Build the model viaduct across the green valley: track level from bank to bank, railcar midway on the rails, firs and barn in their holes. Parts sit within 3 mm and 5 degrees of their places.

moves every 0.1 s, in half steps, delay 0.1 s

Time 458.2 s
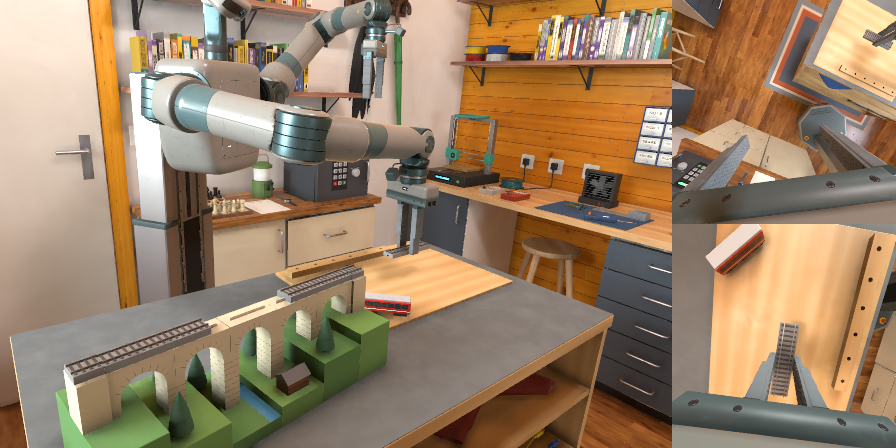C517 R550596522501600500438501579031e487521463 L532508650500600499466499406128e485448717

R438436393
R434442390500498502500
R433450388502498502500
R433456386e415466430
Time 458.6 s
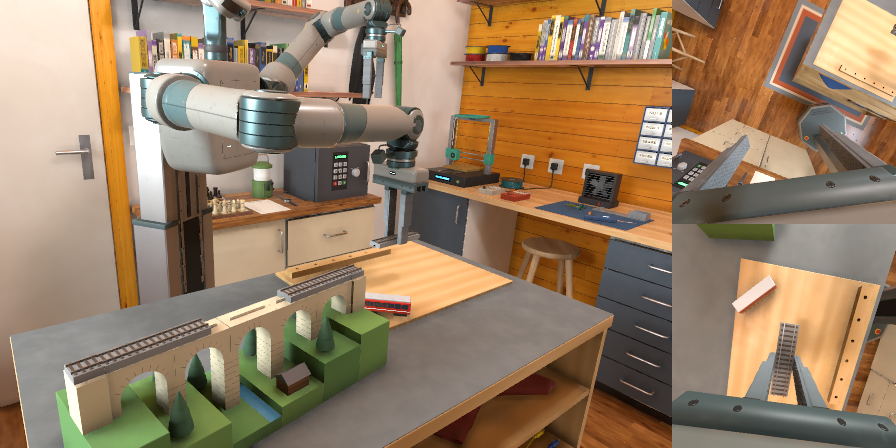C517 R538582503501600500437501578031e474514448 L532508650500600499466499406128e485448717

R431462384500496502500
R431466382
R429470381500496502500
R429472381
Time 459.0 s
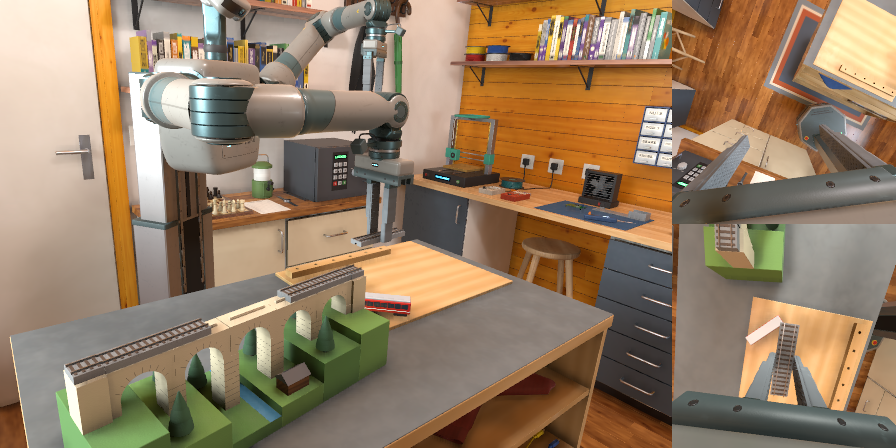C517 R527575483501600500436500576031e458510436 L532508650500600499466499406128e485448717

R429476381500498500500
R429480381500498500500
R430482379500496502500e400486464 Le496516512
R430484379500496502500e403486471
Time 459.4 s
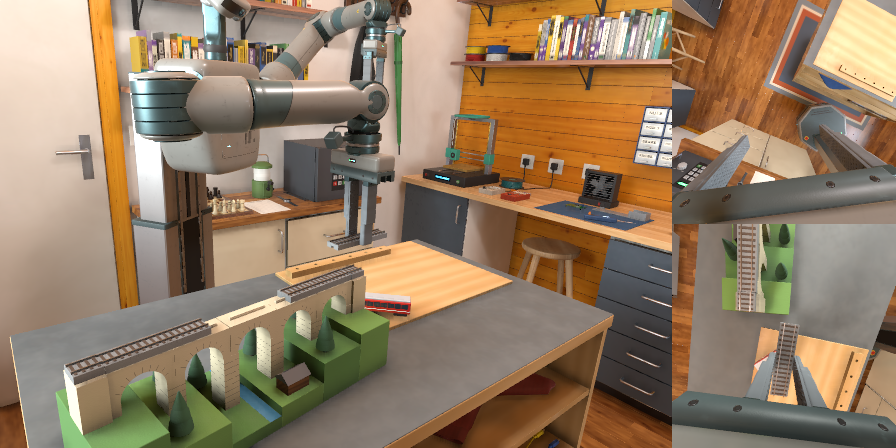C517 R514571464501600500434500575031e440508427 L532508650500600499466499406128e485448717

R430486379e403490475
R430490379500498500500e402496479
R430492379500498500500e405498483
R428494379500496502500e411496488
